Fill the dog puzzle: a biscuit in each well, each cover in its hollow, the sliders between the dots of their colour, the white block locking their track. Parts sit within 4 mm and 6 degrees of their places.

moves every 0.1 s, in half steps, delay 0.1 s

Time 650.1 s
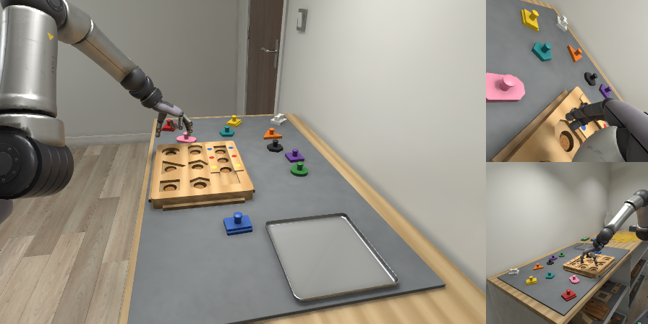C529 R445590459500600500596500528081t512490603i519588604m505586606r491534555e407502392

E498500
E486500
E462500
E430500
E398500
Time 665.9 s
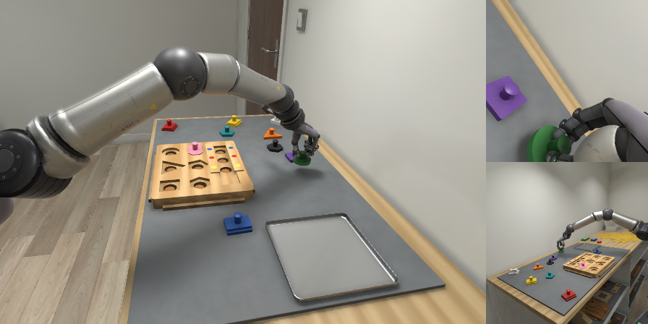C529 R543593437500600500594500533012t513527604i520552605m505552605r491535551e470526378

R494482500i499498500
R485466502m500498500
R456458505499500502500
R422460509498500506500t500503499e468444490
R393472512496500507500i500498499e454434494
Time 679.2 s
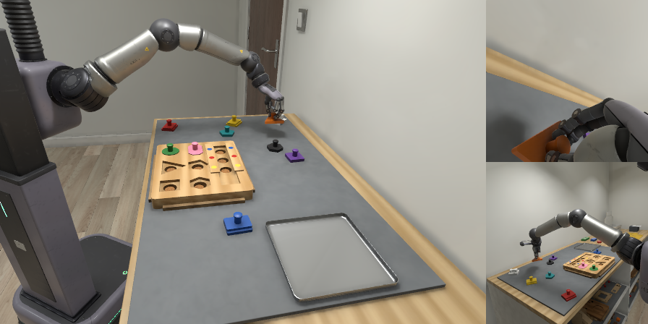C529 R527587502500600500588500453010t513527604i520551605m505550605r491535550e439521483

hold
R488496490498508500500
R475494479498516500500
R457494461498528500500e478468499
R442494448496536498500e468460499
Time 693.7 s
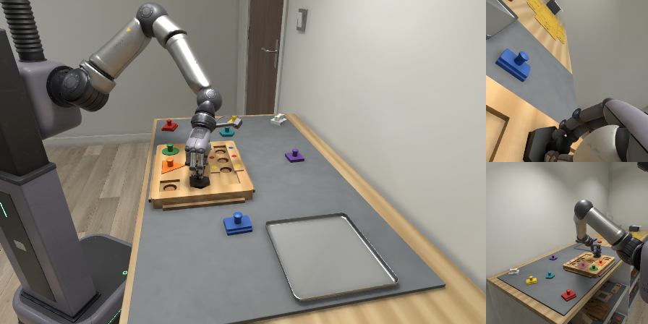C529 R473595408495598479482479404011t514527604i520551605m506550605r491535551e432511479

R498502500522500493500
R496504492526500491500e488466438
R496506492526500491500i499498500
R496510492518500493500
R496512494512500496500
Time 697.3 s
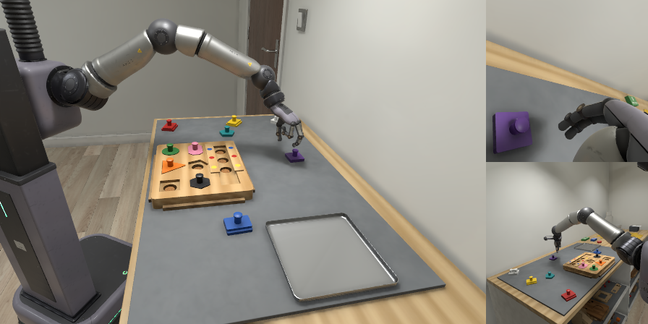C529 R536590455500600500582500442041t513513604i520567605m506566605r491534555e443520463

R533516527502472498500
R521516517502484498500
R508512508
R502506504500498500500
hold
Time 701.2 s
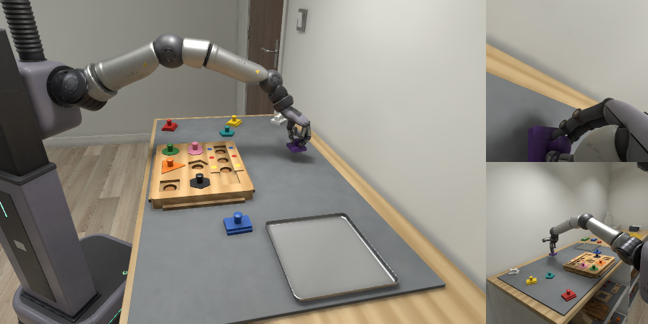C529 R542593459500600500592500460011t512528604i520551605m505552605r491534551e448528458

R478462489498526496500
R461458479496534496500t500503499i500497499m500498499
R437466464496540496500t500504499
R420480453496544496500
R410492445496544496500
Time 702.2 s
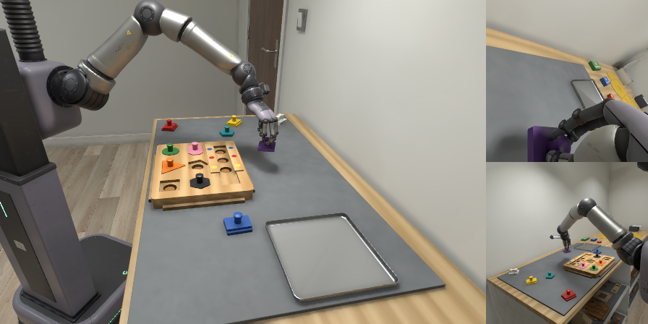C529 R515586442504600493556492417010t512528604i520551605m505551605r491535550e433510472

R408498445494544500500
R408498445494544500500
R408498445494544500500t501503499
R408498445492544500500t501504499e483492517
R410498445492544502500t501503499i499498499e486494510
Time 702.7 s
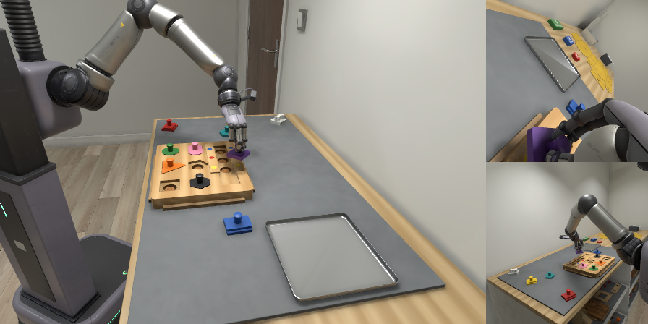C529 R495586429501599488525488404010t513528604i520550606m505551605r491535550e427506479

R410498445494542502500m500499499
R410500445494542502500
R408500445494544502500r500499501
R408498445494544502500
R410498445494544502500
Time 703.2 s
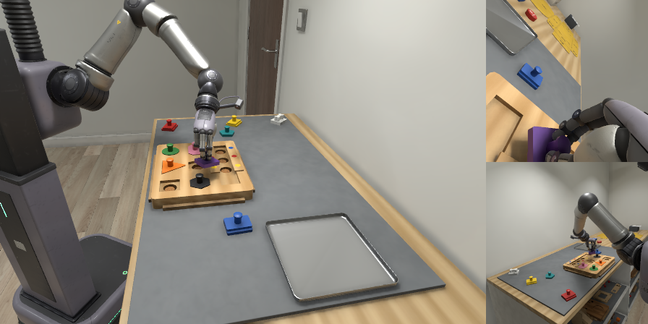C529 R474586416495599484492483402011t513528604i520551605m505551605r491535550e424505481

R410500445494542502500e508502492
R414504447494544502500e514504486
R433514458494542504500
R453524472494538504500
R475530485496526504500
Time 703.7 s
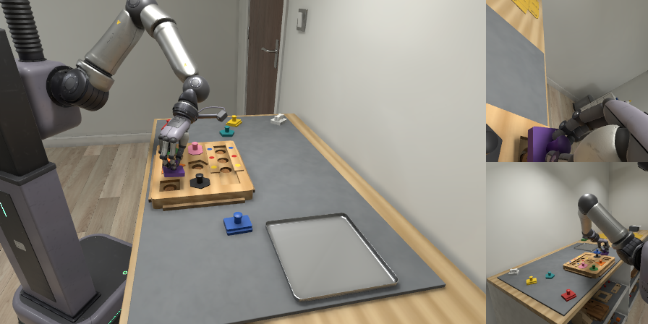C529 R456587405488598482461479410011t513528604i520551605m505551605r491534551e426505479

R488528494498516502500
R494518498
hold
hold
hold
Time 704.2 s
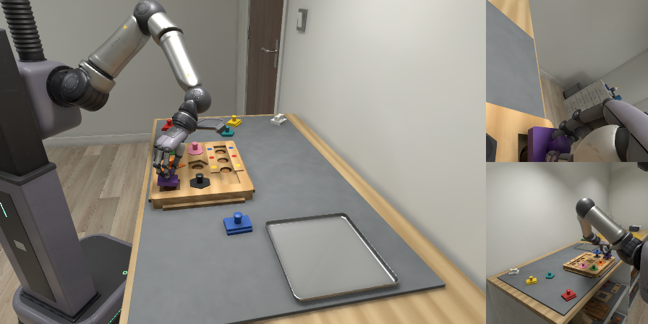C529 R454592404485597482453477415011t513528604i520551605m505551605r491534551e431509478

hold
hold
R500498502
hold
hold
R500498502
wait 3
R498506500500500496500
R498512500500502492500
R496514500500502492500
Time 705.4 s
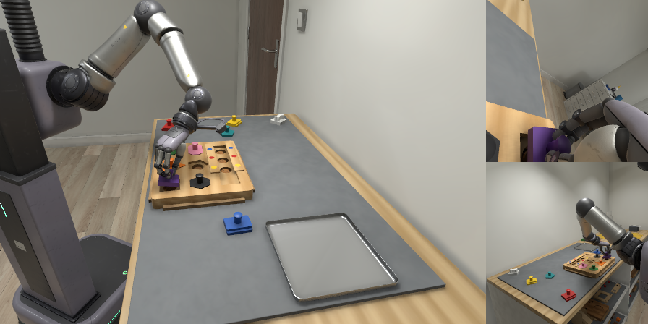C529 R455593404486597482453478415011t513528604i520551605m505551605r491534551e431510478

R498510502
R500506506
R504502510
R502502506508500494500
R500502500516498489500
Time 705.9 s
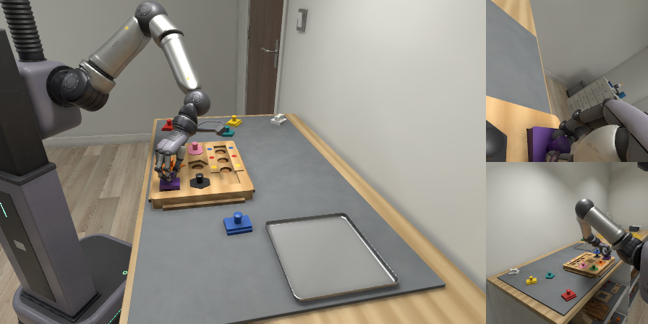C529 R455595405489598483451479415011t513528604i520551605m505551605r491534551e432510478

R496504496520498487500
R494508494520500487500t499503499i500496499m500498500
R494510494514500490500
R494512496510500494500i500497499
R496508498
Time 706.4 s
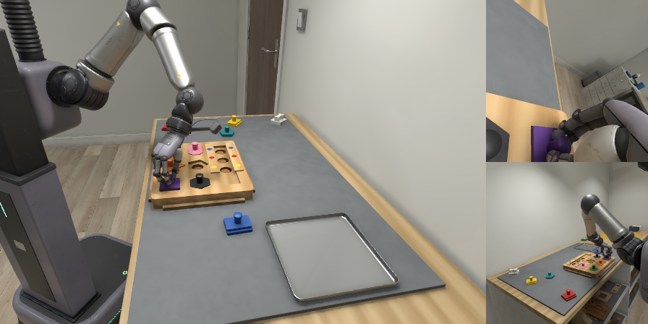C529 R454597404497600495451495413010t512528604i520551605m505552605r491534551e429506472

hold
R498500500
hold
Rt501504499
Rt501503500
Rt500501500i500499500m500499500
R498498500t500499500i500501500m500501500
Rt500498500i500502500m500503500
R498496500t500497500i500504500m500504500
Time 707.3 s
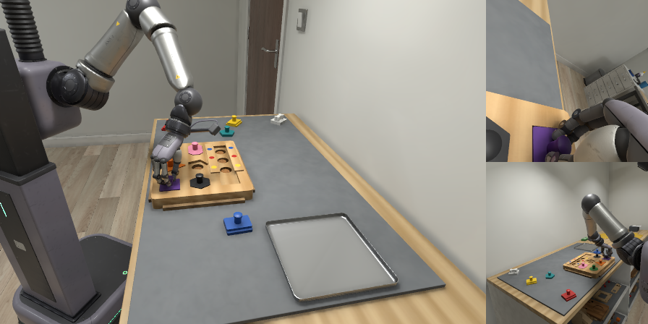C529 R454597404498600497451496413012t512526604i520551605m505552605r491534551e429505470

R500490502t500496500i500505500m500505500
R500482502t500488500i500513500m500512500r500500502e488488496
R500470506t500489500i500512500m500511500r500500503
R502462514500496500500t500491500r500500503
R509464542500486500500r500500503
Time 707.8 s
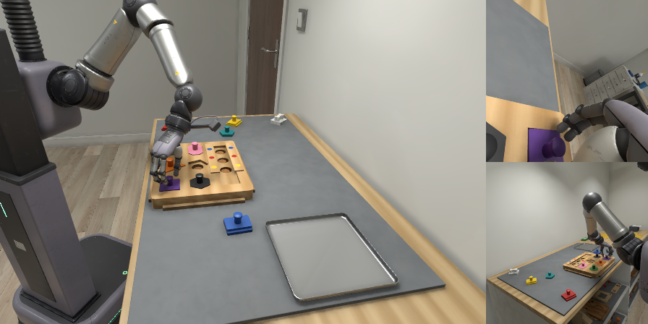C529 R455594404498600497451496413036t512515604i520564605m505564605r491534553e427504470

R520474573500476500500
R527486599500466500500
R532494613502460498500e454488552
R532498617502458498500e453490546
R532498617502458500500e455492541
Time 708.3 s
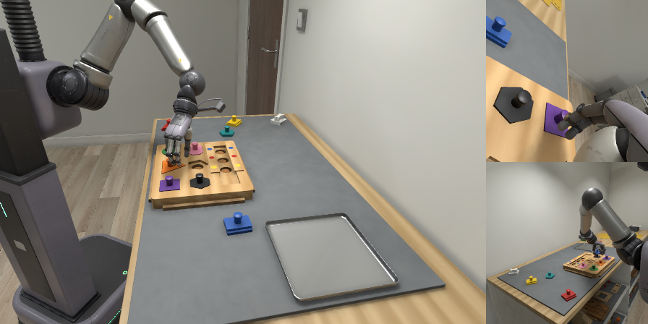C529 R460590422499600497471496404041t512513604i520566605m505566605r491534555e419501480

R532498615502458500500e459498539
R534498615502458500500e463500535
R534498615502458500500e465500531
R532498617502458500500e471502527
R532498617502458500500e475504523
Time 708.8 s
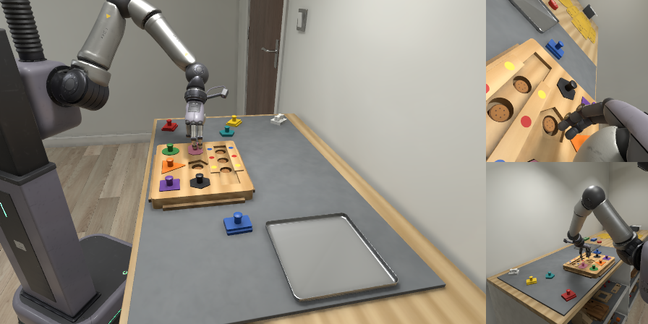C529 R468590448500600497503497400041t512513604i520566605m505566605r491534555e409500489

R532498615502456500500
R534500615502456500500
R534498615504456500500
R534498615504458500500
R532498615502458500500
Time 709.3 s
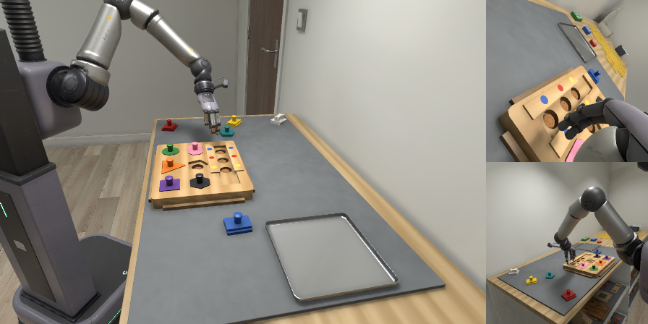C529 R475590474500600498536498407041t512513604i520566605m505566605r491534555e405502494

R532500615502458500500e507512516
R532502613502458500500e510514514
R529506601502460500500e514514512
R525510585502462500500
R516516560502472500500
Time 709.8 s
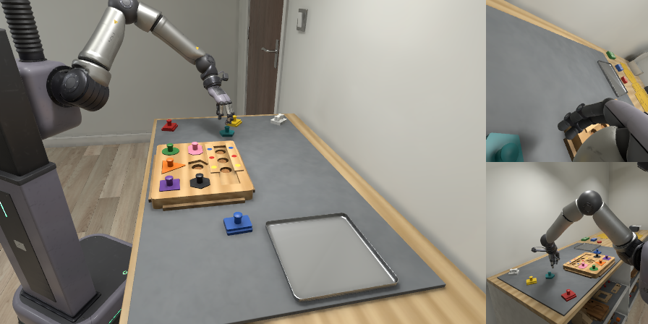C529 R483591498500600499563499423041t512513604i520566605m505566605r491534555e406505498

R509520536502484500500
R503514516
hold
hold
hold
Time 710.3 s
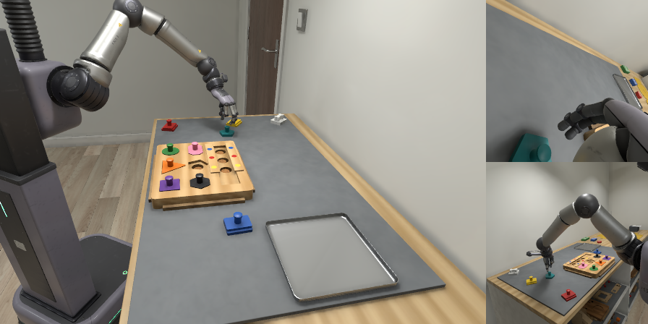C529 R485594505500600500571500429041t512513604i520566605m505566605r491534555e408507500

hold
hold
R498498498500498500500
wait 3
R498510498t501505500i500496500m500496500
R498524496t501513500i500488500m500488500
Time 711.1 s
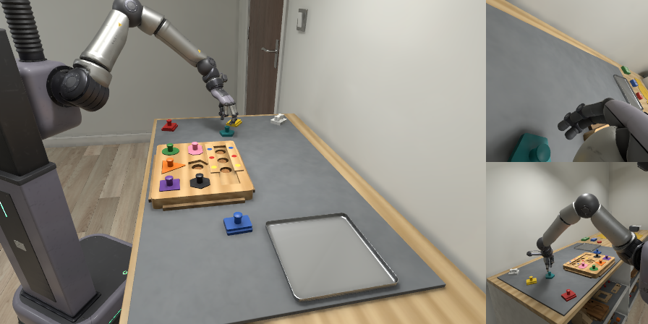C529 R485594504500600500571500430041t512513604i520566605m505566605r491534555e408507500

R498534496i500488500m500488500
R498536498t500511500i500489500m500489500
R498530500t500503499i499498499m500498499r500500499
R498524500t500498500i500497500m500497500r500499500
R500516498t500502499i499498499
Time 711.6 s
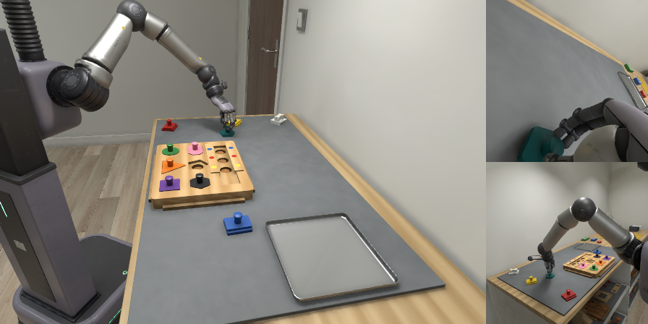C529 R484601504500600500571500430016t513525604i520554605m505553605r491534555e409510503

R500510498t500505499i499496499m500497499r500500498
hold
R498500500t500504499
Rr500500498
R498498500r500500498
R498492500r500500498
R498484500i500498500r500501498
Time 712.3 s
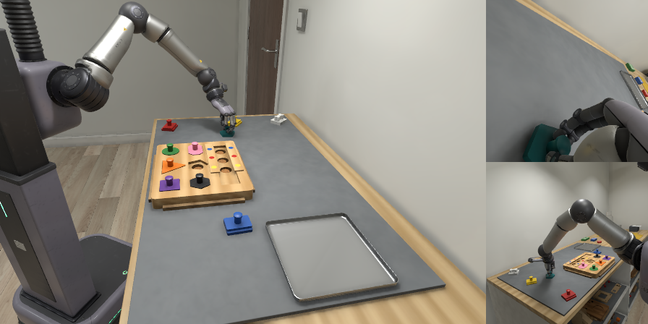C529 R485603504500600500571500430011t513527604i519551605m505551604r491534552e410512504

R498468500m500499500
R498452500
R498438500r500500499
R498432500m500498500
R498438500i500497499
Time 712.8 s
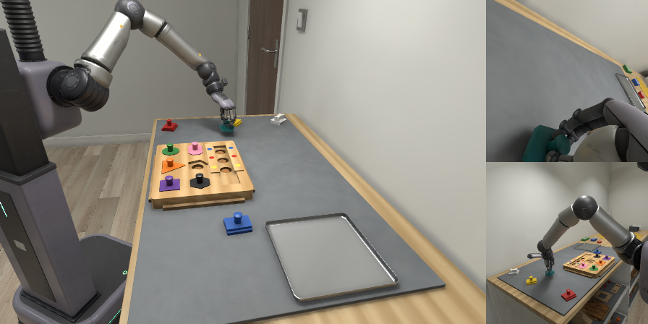C529 R485596504500600500571500430011t513527604i520551605m505551605r491535550e408508501

R498452498e491478478
R498470498e495486484
Re500494492
hold
hold
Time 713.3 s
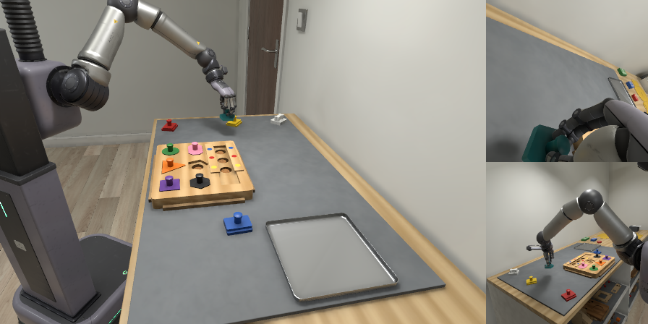C529 R485586504500600500571500430011t513527604i520551605m505550605r491535549e406504497

B500500499
B498499492
B495499478
R498498498t501504499 B491498462
B487498448
B485497437
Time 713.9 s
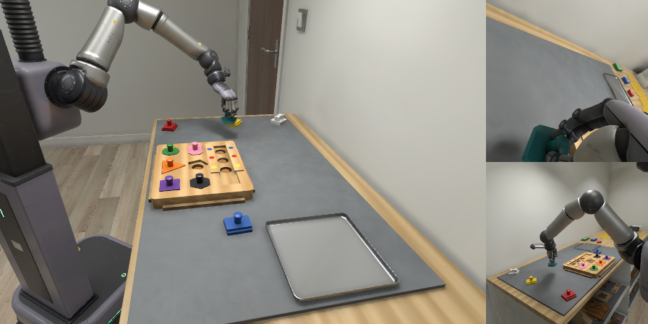C529 R487587494500600500567500426011t513527604i520551605m505550605r491535549e408504491

B483497430
B483497428
B483497429
B485497435
B487497444
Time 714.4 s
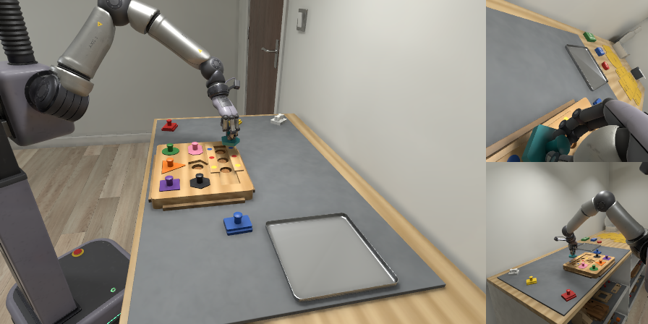C529 R489586447500600500546500411011t513527604i520551605m505550605r491535549e412504465

B490498456
B493499471
B497500487
hold
hold
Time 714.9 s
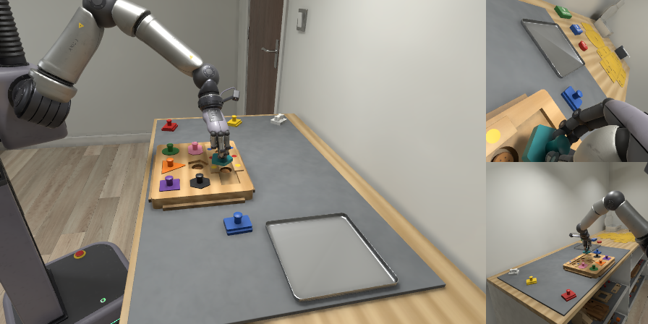C529 R485586421500600500533500406011t513527604i520551605m505550605r491535549e411504450

hold
hold
hold
Rt502503500m500498499
hold
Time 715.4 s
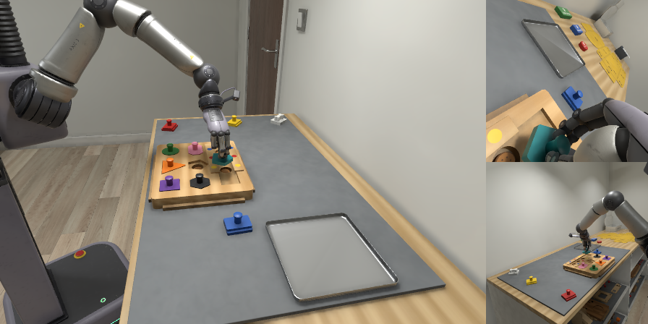C529 R485586422500600500534500406011t513527604i520551605m505550605r491535549e412504450

hold
hold
Rt500505499i499496499
Re504492478
Re507486453
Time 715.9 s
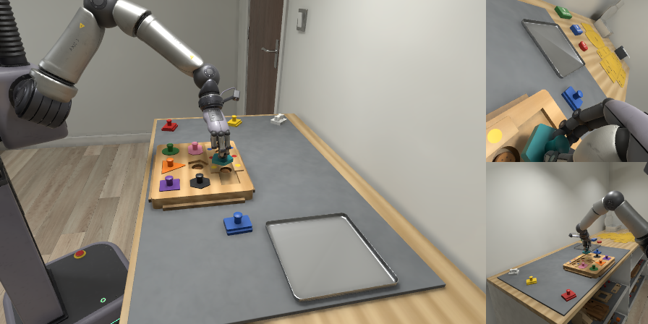C529 R485586422500600500534500406011t514527604i520551605m505549604r491535549e412504450

Re510482434
Re513484425
Re515488420
R495500503499498498500e512492428
R482502509495494498500e498492465
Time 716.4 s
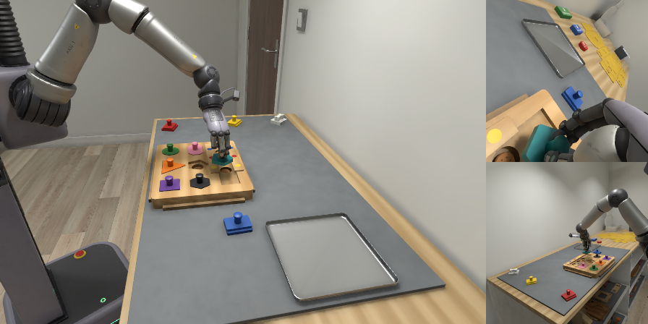C529 R485586422500600500534500406010t514527604i520550605m505549604r491535549e414501437

R466506518488488495500e480490513
R442510532480482492500e460486557
R429516542474476489500e444488583
R425518542471476488500e440494592
R434518533476478488500
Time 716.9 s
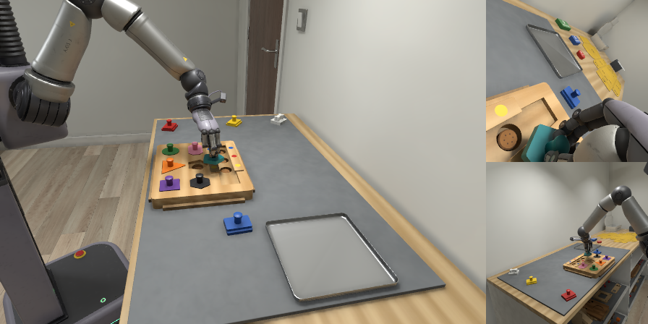C529 R477588426505599490543489410010t514527604i520550605m505549604r491535549e408498440

R451516523485484492500
R467514515491490496500
hold
hold
hold
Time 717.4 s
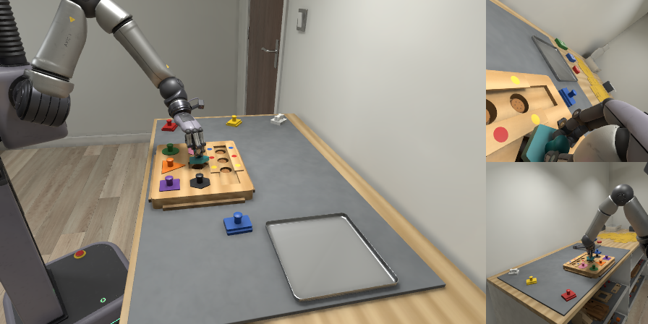C529 R468592431513597479552475418010t514527604i520550605m505549604r491535549e400499454

R497498499t499504499
hold
R497500499
R499502494505494502500
R498506492508490503500
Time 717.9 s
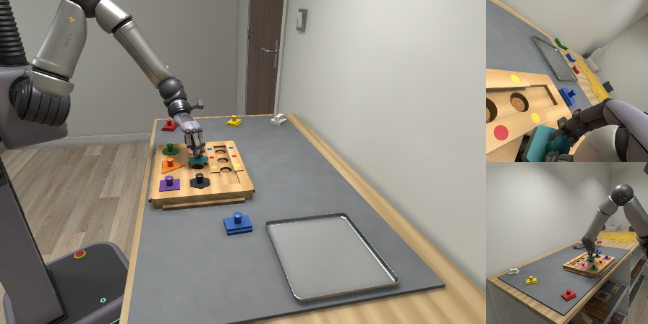C529 R467592431513597479552475418010t512527604i520550605m505549604r491535549e400499454

R499508494
R497510499
R499510503
R497508504
R492504511
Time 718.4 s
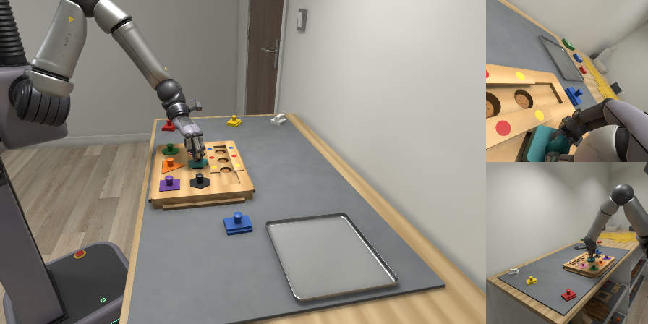C529 R467594430512598483556479420010t512527604i520550605m505549604r491535549e400499453

R490502515503500501500
R492502511511500508500
R498502501520500512500t501505499
R503506494525500514500
R503508494523500513500e523486432
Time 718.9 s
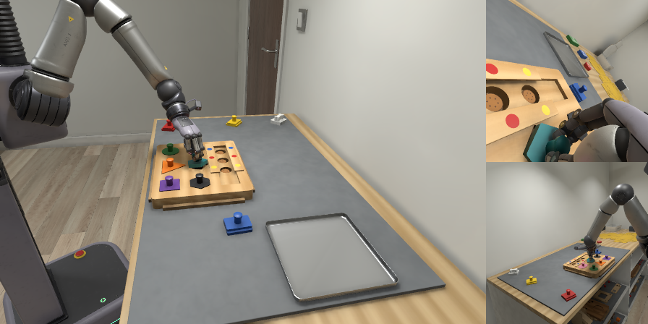C529 R466595432509599488556485418010t513527604i520550605m505550605r491535549e401498450

R503510494516500510500e521494450
R502510495e516500471
Re510502488
hold
hold
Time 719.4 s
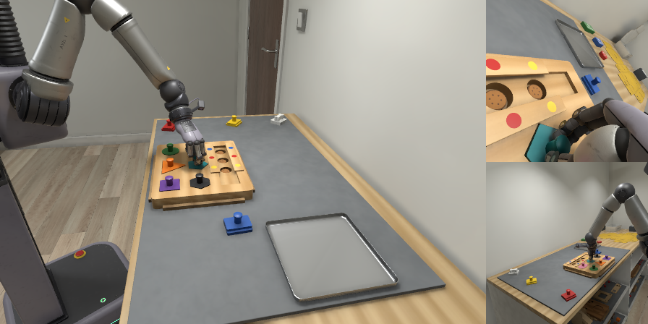C529 R467597431502600500557498418010t513527604i520550605m505549604r491535549e405496440

Rt501504499m500499500
R500500500t500502500i500499500
R500498500t500499500i500501500m500501500
R498496501t500498500i500502500m500502500
R498490501t500497500i500503500m500504500
R498482501t500496500i500504500m500505500
R499470498t500491500i500509500m500510500r500499502
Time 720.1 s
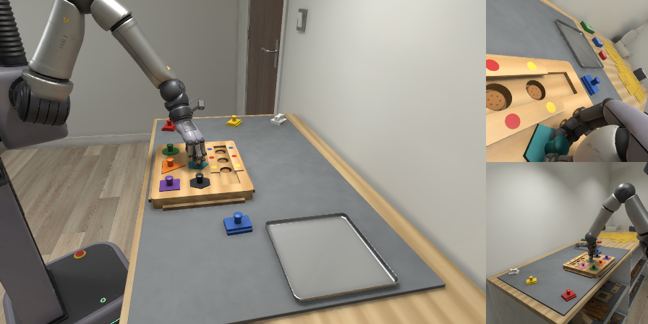C529 R467597430502600499557498418016t513524605i520553605m505552604r491535549e405496440

R503464492500504500500t500489500i500512501m500513501r500499504
R516466469500514500500i500510500r500499505
R529474444501524502500
R541486424501534502500
R548494414501540502500i500501500m500501500r500500501e548520461
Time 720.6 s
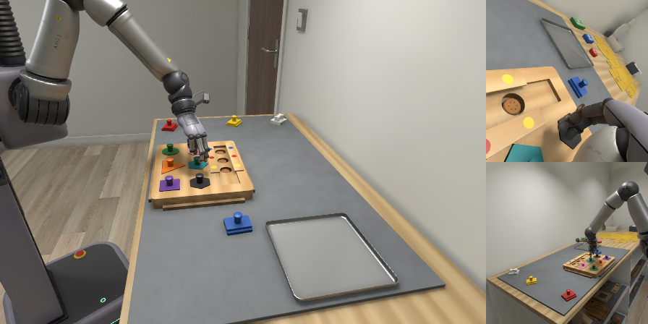C529 R471590424502600500549499413040t513513605i520565605m505565605r491533554e404494434

R549498409500542500500e552526461
R549498409500542500500e554530460
R548498407500542500500e555534462
R548498407500542500500e555538462
R550498406500542500500e557544461
